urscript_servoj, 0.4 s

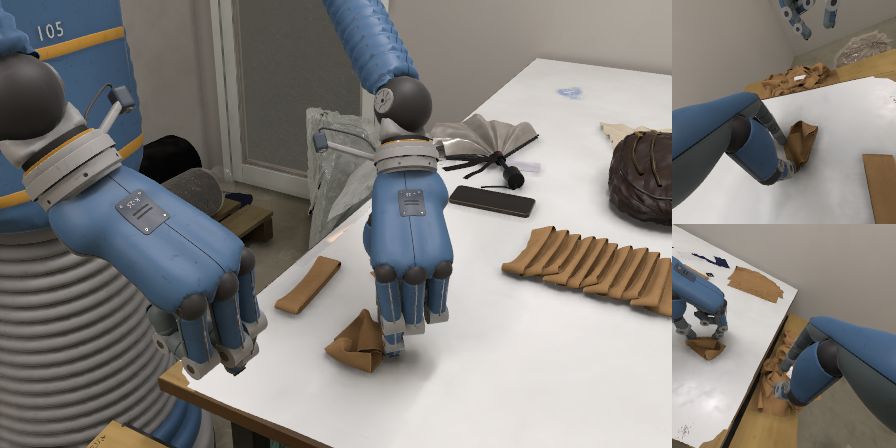R joints 131 23 4 101 -8 5 -10, 753 -358 949, 0 14 -99, 100 0 0, 14, tips 26 47 198, 29 102 200, 11 70 120, -18 65 106. L joints 93 -1 44 49 -28 -26 -38, 837 -79 826, 0 0 -100, -56 83 0, 22, tips 27 -41 198, 29 -108 199, 10 -70 119, -18 -65 106. Torso joints 315. Camera 1153 -800 1411, -43 77 -47, 87 49 0
servoj([2.2916, 0.4008, 0.0631, 1.7621, -0.1382, 0.0927, -0.1698]) # right
rq_move(232) # right
set_thumb([0.026, 0.047, 0.198]) # right
set_index([0.029, 0.102, 0.200]) # right
set_middle([0.011, 0.070, 0.120]) # right
set_ring([-0.018, 0.065, 0.106]) # right
servoj([1.6153, -0.0149, 0.7653, 0.8469, -0.4891, -0.4498, -0.6651]) # left
rq_move(218) # left
set_thumb([0.027, -0.041, 0.198]) # left
set_index([0.029, -0.108, 0.199]) # left
set_middle([0.010, -0.070, 0.119]) # left
set_ring([-0.018, -0.065, 0.106]) # left
set_torso([0.315])

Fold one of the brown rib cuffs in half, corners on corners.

servoj([2.2885, 0.4010, 0.0644, 1.7571, -0.1382, 0.0894, -0.1696]) # right
rq_move(233) # right
set_index([0.029, 0.103, 0.200]) # right
set_ring([-0.018, 0.065, 0.107]) # right
servoj([1.5957, -0.0150, 0.7703, 0.8363, -0.4905, -0.4420, -0.6793]) # left
rq_move(240) # left
set_thumb([0.027, -0.050, 0.197]) # left
set_index([0.029, -0.102, 0.199]) # left
set_middle([0.011, -0.070, 0.111]) # left
set_ring([-0.018, -0.065, 0.098]) # left
